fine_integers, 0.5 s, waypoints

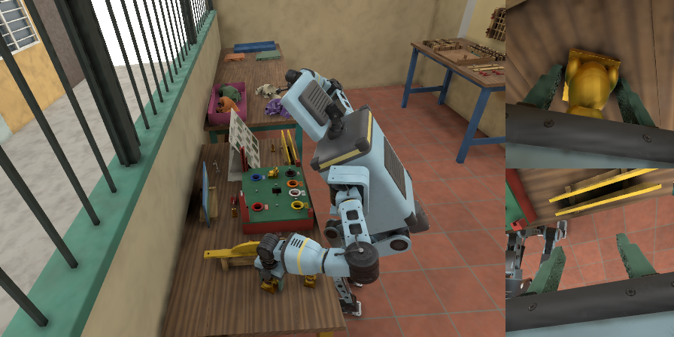R 402 -330 301, 0 0 -100, 34 -94 0, 66. L 301 547 14, 0 0 -100, -98 22 0, 69. Base. Camera 63 1210 1065, 30 -75 -58, -94 -32 -8
40200,-33028,30114,30904,5455,-49,6644,30085,54661,1403,-19621,24525,-24,6915,0,0,0

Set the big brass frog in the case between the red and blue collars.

40202,-33016,30121,30905,5453,-53,6644,30098,54659,2156,-19514,24610,-25,4571,-2,8,0
